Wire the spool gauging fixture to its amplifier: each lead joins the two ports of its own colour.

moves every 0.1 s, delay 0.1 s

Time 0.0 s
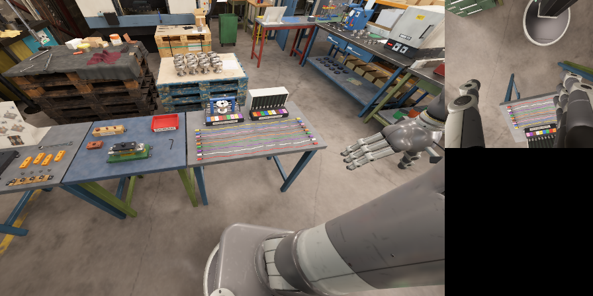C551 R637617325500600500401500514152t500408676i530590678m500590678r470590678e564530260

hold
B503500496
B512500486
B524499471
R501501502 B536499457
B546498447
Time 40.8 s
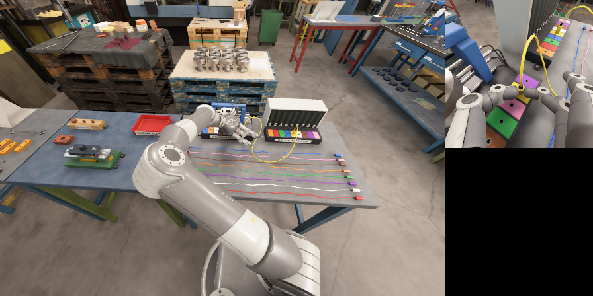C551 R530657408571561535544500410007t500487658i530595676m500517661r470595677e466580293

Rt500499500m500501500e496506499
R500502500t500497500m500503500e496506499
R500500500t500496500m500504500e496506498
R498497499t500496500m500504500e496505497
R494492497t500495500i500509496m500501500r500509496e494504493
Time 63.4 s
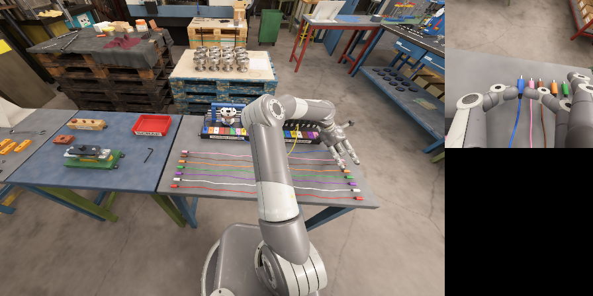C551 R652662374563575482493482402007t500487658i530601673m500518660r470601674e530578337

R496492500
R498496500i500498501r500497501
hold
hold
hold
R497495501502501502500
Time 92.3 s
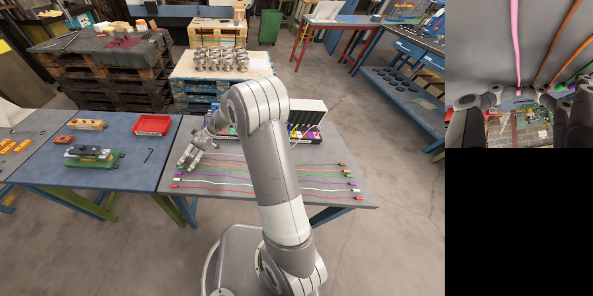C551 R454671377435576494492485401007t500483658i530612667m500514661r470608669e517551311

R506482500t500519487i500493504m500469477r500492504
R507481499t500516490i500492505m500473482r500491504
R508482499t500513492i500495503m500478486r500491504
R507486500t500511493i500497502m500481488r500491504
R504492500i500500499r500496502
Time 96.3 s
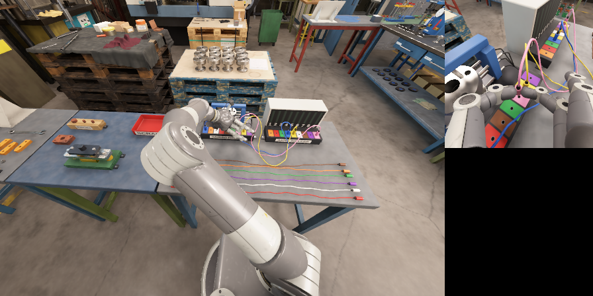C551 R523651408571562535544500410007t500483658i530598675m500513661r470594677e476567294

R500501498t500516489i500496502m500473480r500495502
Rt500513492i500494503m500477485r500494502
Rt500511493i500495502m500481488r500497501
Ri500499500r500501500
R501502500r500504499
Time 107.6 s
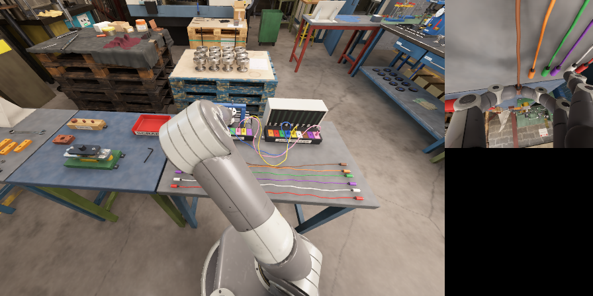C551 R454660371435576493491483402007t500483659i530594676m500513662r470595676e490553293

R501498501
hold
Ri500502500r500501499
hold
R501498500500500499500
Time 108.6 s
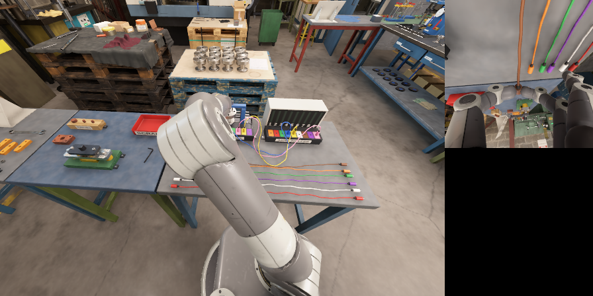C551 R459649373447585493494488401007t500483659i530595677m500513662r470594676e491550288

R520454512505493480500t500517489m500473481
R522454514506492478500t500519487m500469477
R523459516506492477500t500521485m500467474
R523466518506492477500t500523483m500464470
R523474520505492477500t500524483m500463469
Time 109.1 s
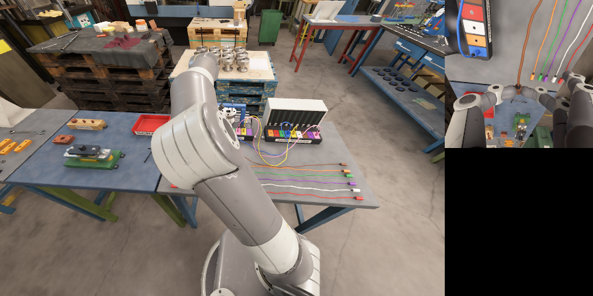C551 R470628380481598498504499400007t500483659i530594676m500513662r470595676e491548284

R524482522505492477500
R525489524506492477500
R526493525506492477500
R526495526506492477500
R526496526506492478500
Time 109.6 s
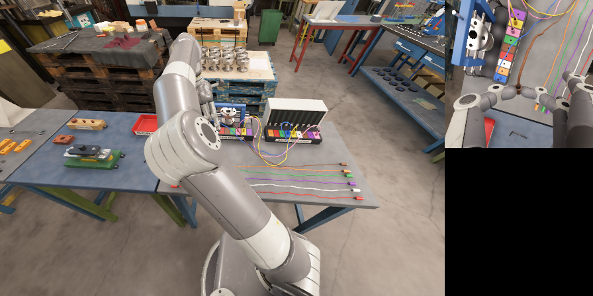C551 R487619395527596510522504403007t500484659i530594676m500513662r470595676e483557290

R525497526507492478500
R526497526507492477500
R526500525507492477500
R527505525507492477500
R524517522506492479500
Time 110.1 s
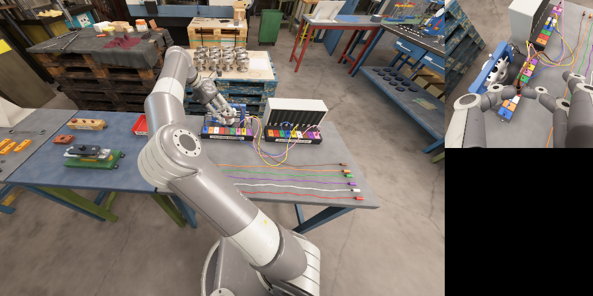C551 R502618409560575527538503408007t500484659i530594676m500513662r470595676e474568292

R517537516504494485500
R510552508503497491500
R505556501
R501550494
R499538488
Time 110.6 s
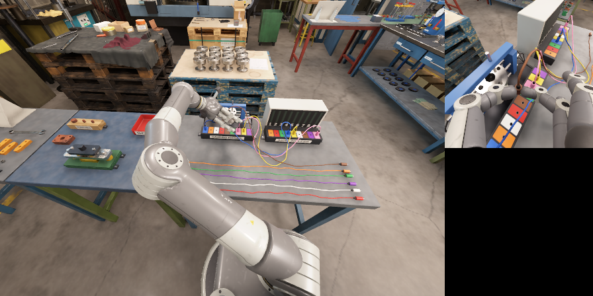C551 R507642413570563534543501410007t500484659i530594676m500513662r470595676e465582292

R499526486
R499516489500500500500m500463470
R500508493t500521486i500497502m500467475r500497501
Rt500518488i500493503m500471479r500492503
Rt500515491i500492503m500475484r500492503
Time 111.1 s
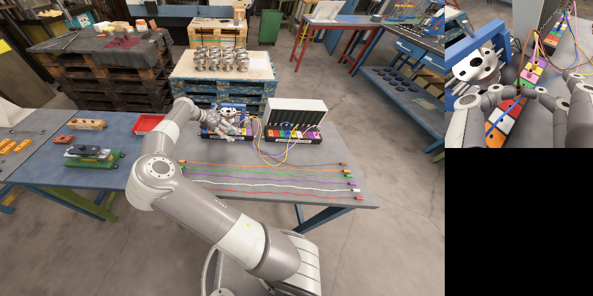C551 R507650408570563534543501410007t500484659i530593677m500513662r470593677e462584288

Rt500513492i500497501m500478486r500497501
Ri500502499r500503499
R500501500i500505498r500505498
R500502500
R500504500i500504499r500503499
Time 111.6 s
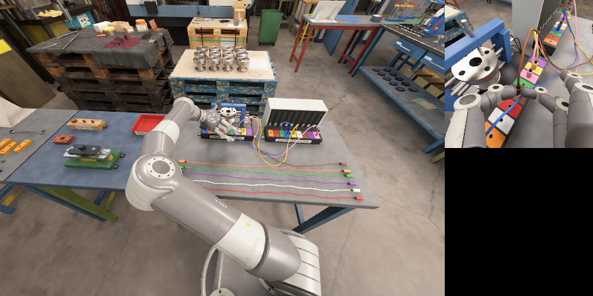C551 R507651408570563534543501410007t500483659i530592677m500513662r470591677e462584288

R500505500500499499500
R500506501
R500506501
R500505500
R500504500
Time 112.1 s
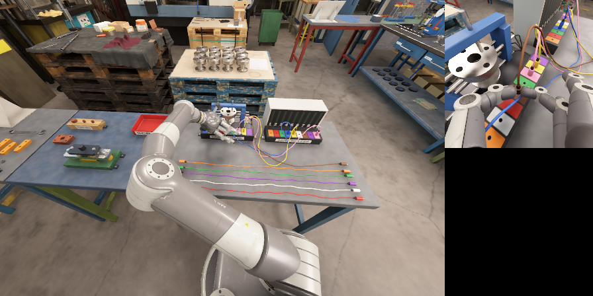C551 R507654409570562535544500410007t500483659i530594677m500513662r470593677e461586289

R500503500
R500503500
R500504500
R500504500
R500504500t500515490m500475483r500501500
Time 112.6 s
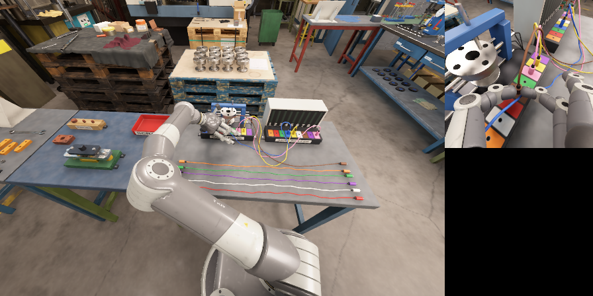C551 R507655409570562535544501410007t500483659i530594677m500513662r470593677e460587289

R500504499t500518489m500472481
R500504499t500520487m500469477
Rt500522485m500466473
Rt500524483m500463470
Rt500525482m500462468
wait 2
R500505500
hold
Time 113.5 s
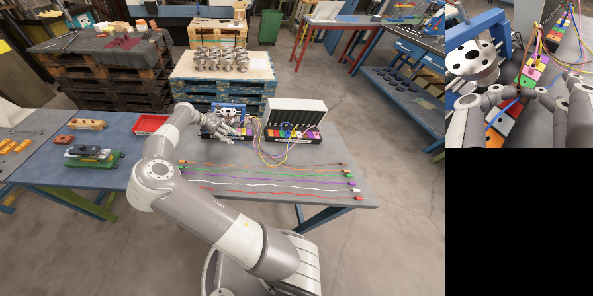C551 R506656409570562535544501410007t500484659i530594677m500513662r470595677e460588289

R500506499
R500507499
R500508500
R500508500
R500509499
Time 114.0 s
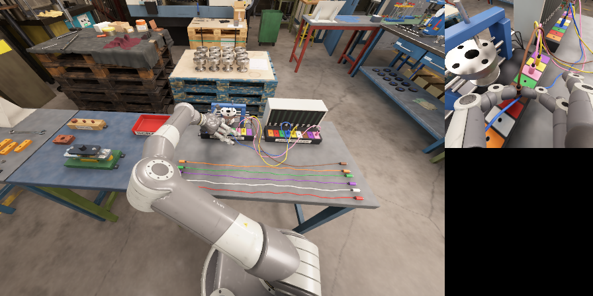C551 R506656409570562535544501410007t500484659i530594677m500513662r470595677e460588289

R500510499
hold
hold
R501510500
R501511500
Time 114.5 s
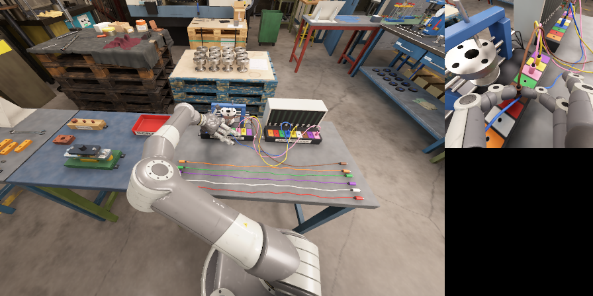C551 R506656409570562536544501410007t500484659i530594677m500514662r470595677e460588290

R501512500
R501509500
hold
hold
R500504500t500523483i500503498m500465472r500503498
R500502500t500512491i500515492m500480485r500514492
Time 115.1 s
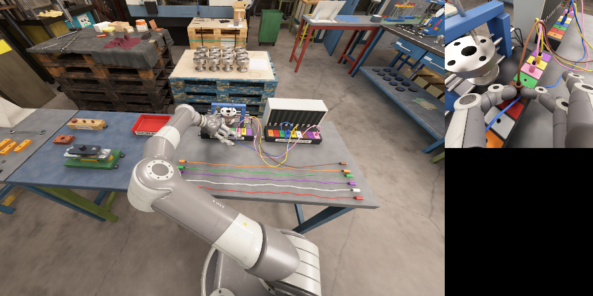C551 R507658409570562535544501410006t500483659i530594677m500513662r470595677e460589290

R500501500t500500498i500524486m500499496r500517491
R500500500t500495499i500521486m500507498r500522486
Rt500494499i500514489m500508499r500517487
R501499500i500509492r500512490
R503498501499498501500t500498500m500503501
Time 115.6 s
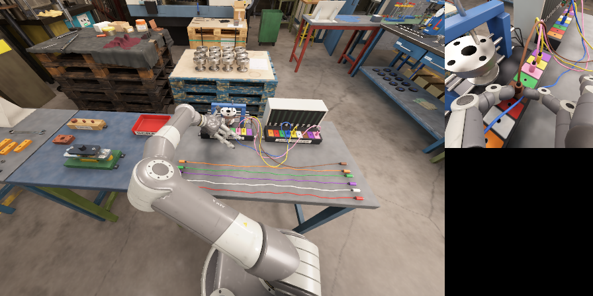C551 R507658409570563535544500410018t500478658i530621660m500520659r470621659e460589289

R504498502499497501500m500500501
R505498502499497502500
R504499502499497502500m500499500
R503498501499498501500
R501499500
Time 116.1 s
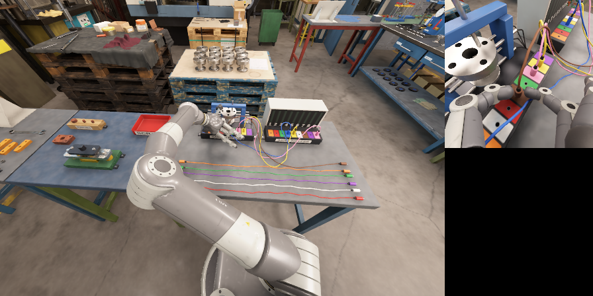C551 R509657410566565537549500413019t500478658i530624657m500520660r470624657e462584289

hold
hold
Rt500504500m500496500
R501500501t500505500m500495500
Rm500495500
R501500500t500499500m500498500
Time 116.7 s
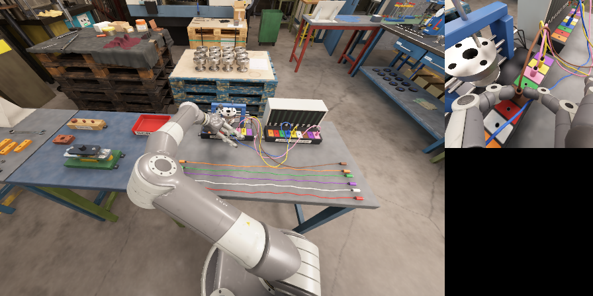C551 R509657410566565537549500413012t500481658i530624657m500517660r470624657e462584290

R501499500501501500500t500507495i500497503m500487492r500497503
Rt500515490i500495504m500474482r500494505
Rt500522485i500492506m500467474r500492506
R500500500500499500500i500492506m500468476r500492506
R499500500t500521487i500492506m500467476r500492506
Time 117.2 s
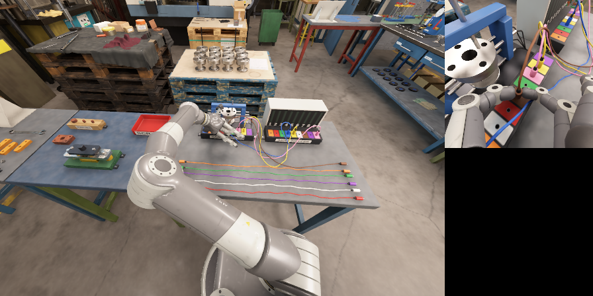C551 R509657410567565537548500413008t500483656i530617663m500514658r470616663e462585290

R498500499i500492505r500492505
R499502499i500492505r500492505
R499503499i500492505r500492505
R499505499i500493504r500492505
R499506500i500493504r500492504
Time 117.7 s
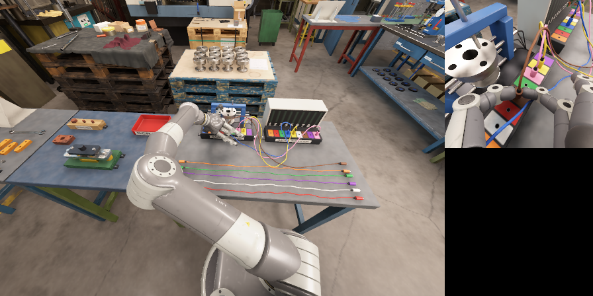C551 R509657410566565538549501413008t500483656i530605671m500514659r470604671e462585289

R499508499i500493504r500492504
R499509499i500494503r500493504
R499510499i500494503
R499511499
R499512499
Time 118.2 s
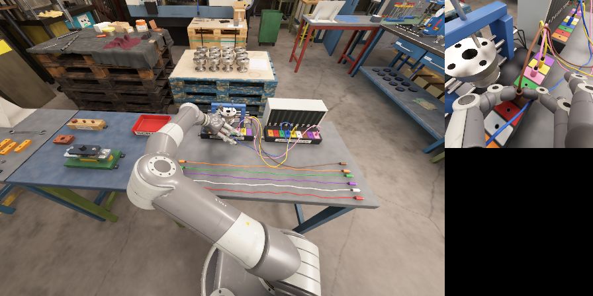C551 R509658411566564538549501413008t500484656i530596675m500514658r470595676e461585290

R499513499
R499513499
R500512499
hold
hold
R500509499t500519489i500502499m500469479r500503498
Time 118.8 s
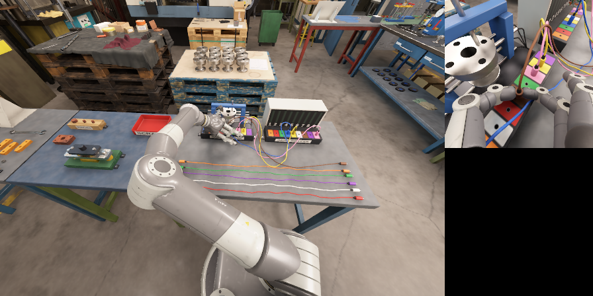C551 R509659411566564538549501413008t500484656i530595676m500514658r470595677e461586290

R500506500t500510495i500512494m500481490r500514492
R500504500t500500501i500522487m500498499r500517491
R500503500t500496502i500521487m500504502r500521486
R500502500t500496502i500515489m500504502r500517488
R499500499t500496502i500510492m500504502r500513490
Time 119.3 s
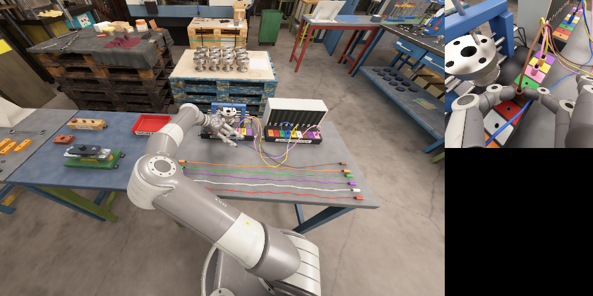C551 R509659410566565537549500413014t500481657i530618662m500518660r470618663e461586290

R495493497
R491486494t500499500i500504497m500501500
R489480494m500499499
R490475494
R495468497t500501500
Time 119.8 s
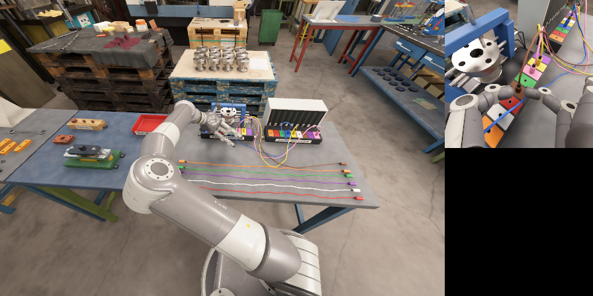C551 R505652408566565538549500413017t500479658i530625657m500519660r470624658e461583287

R501461500
R503451501
R506443501499501500500
R518445497499503500500
R533455492499504501500
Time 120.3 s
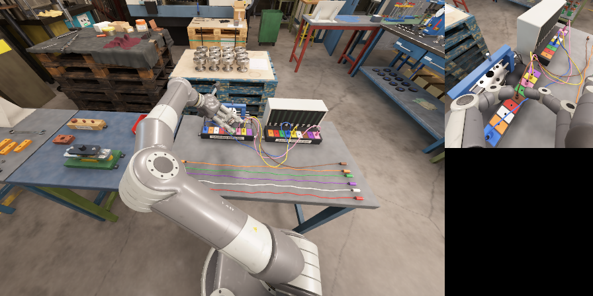C551 R508624407567565536547500412016t500480658i530625657m500519660r470624658e468571284

R547474486498506501500e518475496
R556491481498507501500
R559501481498508501500
R559503480497508501500
R559503480497508502500
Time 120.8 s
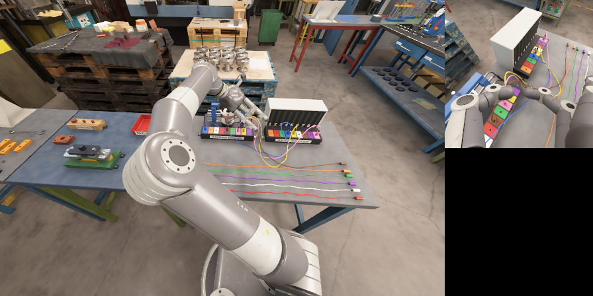C551 R537618397569569525536497407016t500480658i530625657m500519660r470624658e477560283

R560503480498509502500
R559503480498509501500
R559503480497508501500e518489511
R559502480497508502500e521488512
R560502480497508502500e521491514
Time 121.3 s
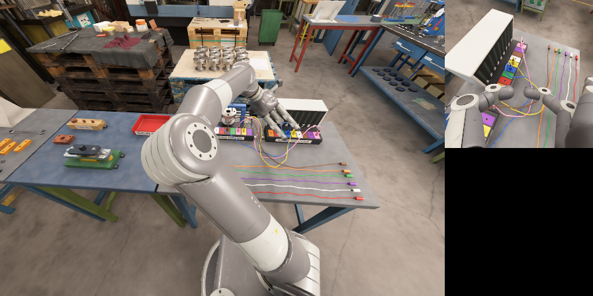C551 R570619386569572511521494403016t500480658i530625657m500519660r470624658e486553288

R559503480497508501500e521493516
R558503480498508501500
R559502480498508501500
R559503480498507501500
R559506481498507502500
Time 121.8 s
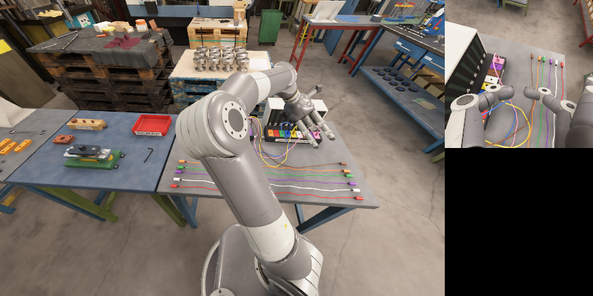C551 R603621374567574497507490401016t500480658i530625657m500519660r470624658e499550299

R558510481498507502500
R556518482498506501500e529503525
R552526482498505500500e529506526
R547535484499504500500
R541543487500503500500
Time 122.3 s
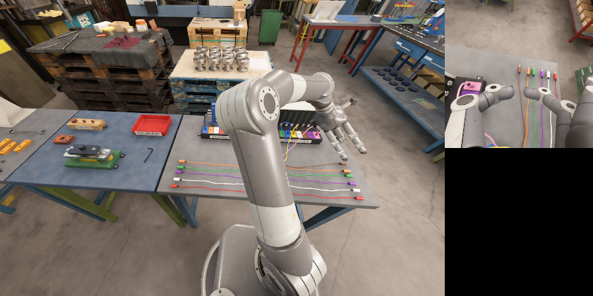C551 R630630365564575487497486401016t500480658i530625657m500519660r470624658e512552310

R533547489500501500500
R526547491500500500500
R518541493
R513532496
R507521498
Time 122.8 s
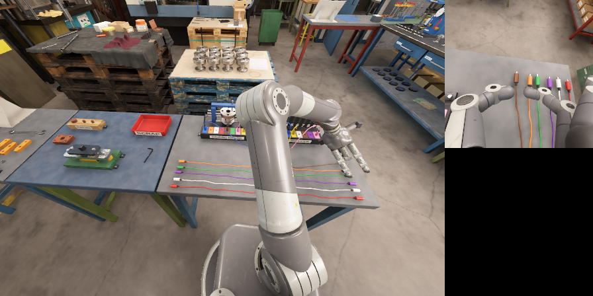C551 R646654360564576485494485401016t500480658i530625657m500519660r470624658e523561324

R504512498
R501506500
hold
R500500500
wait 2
R503503500
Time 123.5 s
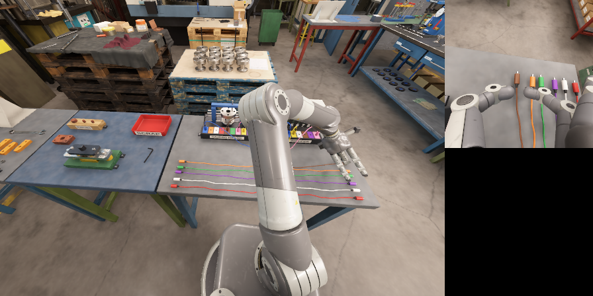C551 R648659359564576485495485401016t500480658i530625657m500519660r470624658e526563327

R506506499
R509509499
R510511499
R511512498500499500500
R511513498
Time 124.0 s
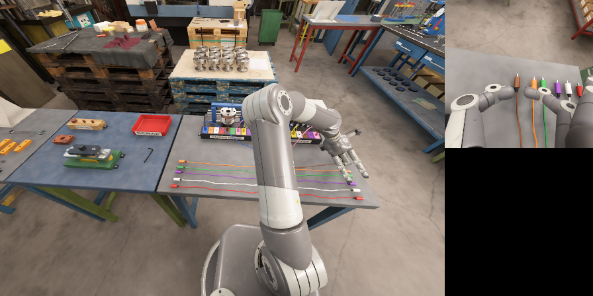C551 R652664359564576485495485401016t500480658i530625657m500519660r470624658e530566330

R508513499
R505513500
R502511500
R500509500
R500506500
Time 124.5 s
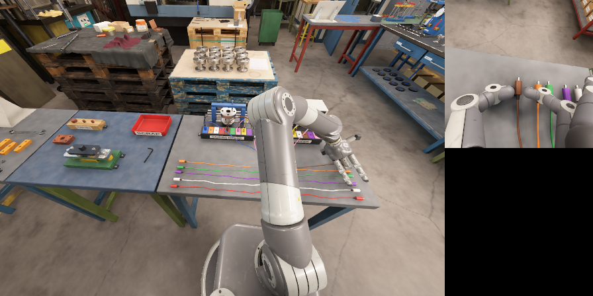C551 R655670358564576486495485401016t500480658i530625657m500519660r470624658e532570333

R500504500
hold
hold
Rt500504500m500495500
hold
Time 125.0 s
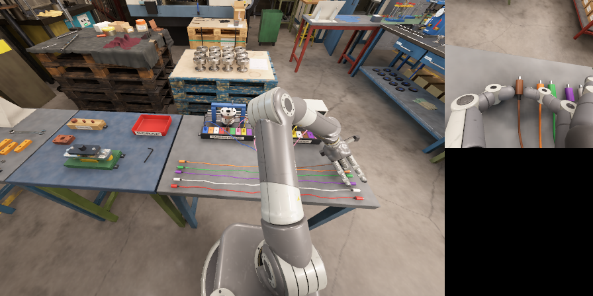C551 R655671358564576486495486401015t500480657i530625657m500519660r470624658e533570333

Rm500495500
Rt500503501m500499500
Rt500504497i500498502m500490494r500499500
Rt500513492i500494505m500477485r500496503
Rt500521485i500493506m500465473r500493506
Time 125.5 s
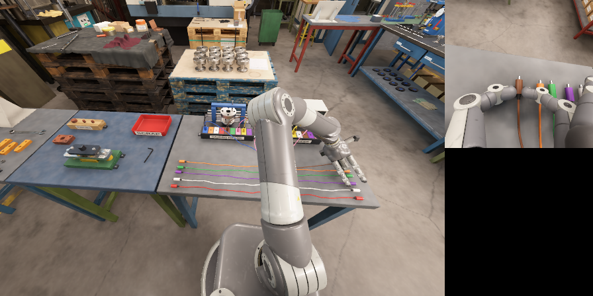C551 R655671358564576486495485401008t500483657i530624658m500514660r470622660e533570333

Rt500522485i500492506m500465473r500493506
Ri500492506r500493505
R500500500t500523484i500492506m500464472r500493505
R500497500i500492505r500493505
R499492500t500524483i500492505r500492505e500492495
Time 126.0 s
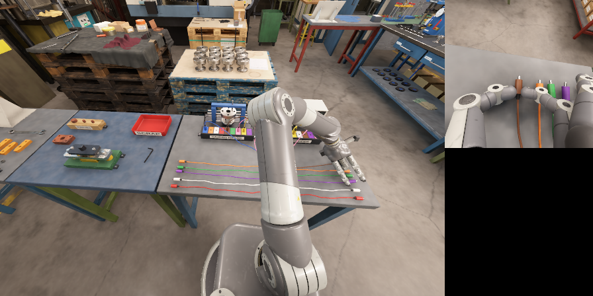C551 R655671358564576485495485401007t500483658i530613666m500514660r470615665e533570333

R497487500i500492505m500463471r500492505
R495483500t500522485i500492505m500466474r500493504
R493481500t500519487i500492505m500470478r500492505
R492481500t500516490i500491504m500474483r500492505
R493484500t500513492i500494503m500479487r500492504
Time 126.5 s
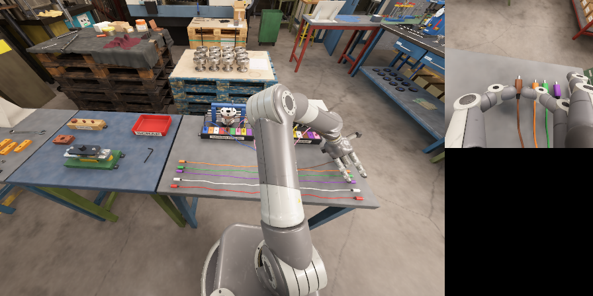C551 R652663358564576486496486401007t500484659i530599675m500513661r470602674e530564328

R495490500i500497501m500480488r500498501
R497494501i500498500r500501499
Ri500499500r500501499
hold
R500500500
